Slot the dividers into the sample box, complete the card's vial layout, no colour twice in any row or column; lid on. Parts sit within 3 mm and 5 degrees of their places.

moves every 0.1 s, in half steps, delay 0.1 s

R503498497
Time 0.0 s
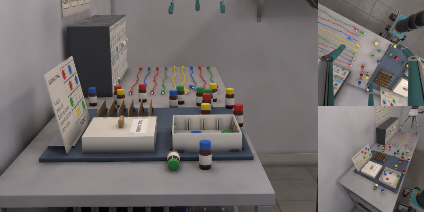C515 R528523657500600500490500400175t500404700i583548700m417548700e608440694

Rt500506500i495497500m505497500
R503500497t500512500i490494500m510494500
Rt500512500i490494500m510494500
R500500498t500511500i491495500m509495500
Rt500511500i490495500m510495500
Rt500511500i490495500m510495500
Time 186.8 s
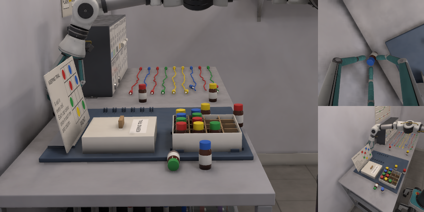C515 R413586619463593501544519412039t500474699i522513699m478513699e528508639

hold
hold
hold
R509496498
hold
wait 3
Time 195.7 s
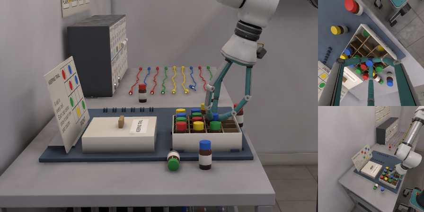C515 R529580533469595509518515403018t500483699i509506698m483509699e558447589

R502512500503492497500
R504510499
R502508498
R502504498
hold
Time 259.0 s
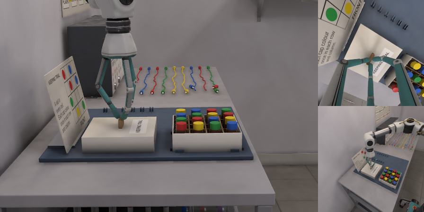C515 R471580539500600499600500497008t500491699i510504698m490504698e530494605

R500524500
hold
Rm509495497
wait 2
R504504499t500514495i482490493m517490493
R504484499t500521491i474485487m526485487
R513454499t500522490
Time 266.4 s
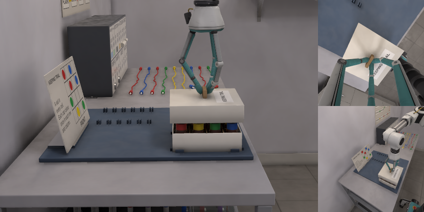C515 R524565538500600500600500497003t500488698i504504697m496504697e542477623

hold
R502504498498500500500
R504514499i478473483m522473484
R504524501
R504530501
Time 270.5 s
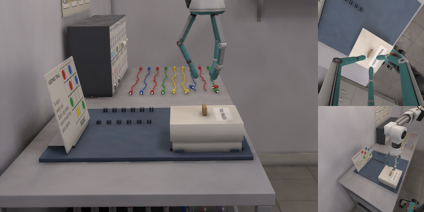C515 R524554538500600499600500497040t500474700i523514699m477513699e544473625

hold
hold
hold
hold
hold
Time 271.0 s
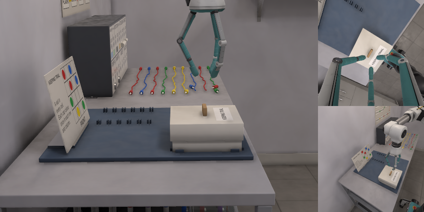C515 R524554538500600499600500497040t500474700i523514699m477513699e545473625

hold
hold
hold
hold
hold
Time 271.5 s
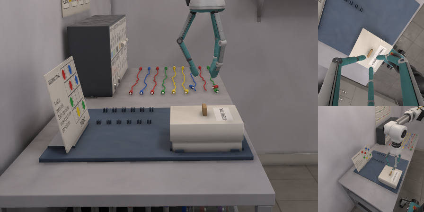C515 R524554538500600499600500497040t500474700i523514699m477513699e545473625

done
